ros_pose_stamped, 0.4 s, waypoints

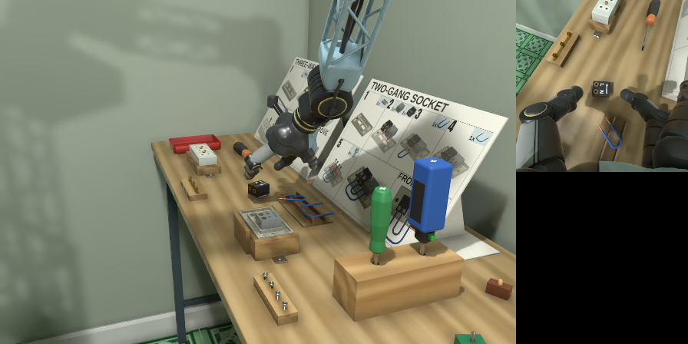R 685 76 78, 10 66 -75, 99 -15 -1, 65, tips 0 -45 176, 30 125 157, 0 43 178, -30 125 157. Camera -110 -606 459, 70 62 -35, 66 -75 0
pose: {position: {x: 0.6850, y: 0.0761, z: 0.0780}, orientation: {x: -0.711, y: -0.607, z: -0.269, w: 0.234}}
gripper: {position: 0.0647}
thumb: {thumb_x: 0.0000, thumb_y: -0.0451, thumb_z: 0.1756}
index: {index_x: 0.0303, index_y: 0.1245, index_z: 0.1569}
middle: {middle_x: 0.0000, middle_y: 0.0430, middle_z: 0.1782}
ring: {ring_x: -0.0303, ring_y: 0.1245, ring_z: 0.1569}

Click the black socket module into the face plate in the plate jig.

pose: {position: {x: 0.6873, y: 0.0800, z: 0.0697}, orientation: {x: -0.714, y: -0.602, z: -0.274, w: 0.230}}
gripper: {position: 0.0652}
thumb: {thumb_x: 0.0000, thumb_y: -0.0450, thumb_z: 0.1755}
index: {index_x: 0.0303, index_y: 0.1243, index_z: 0.1572}
middle: {middle_x: 0.0000, middle_y: 0.0425, middle_z: 0.1782}
ring: {ring_x: -0.0303, ring_y: 0.1243, ring_z: 0.1572}
